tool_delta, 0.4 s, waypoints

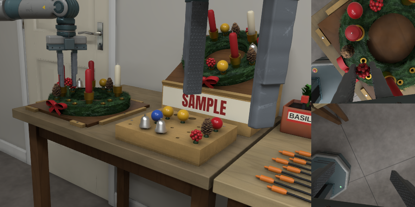R 80 89 362, 0 100 0, 38 0 -92, 128. L -302 245 1125, 0 100 -1, 88 0 48, 30. Base. Camera 358, 1 26 96, 100 -4 0

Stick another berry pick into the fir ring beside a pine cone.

R500500500 L500502530500500500471 B500500500
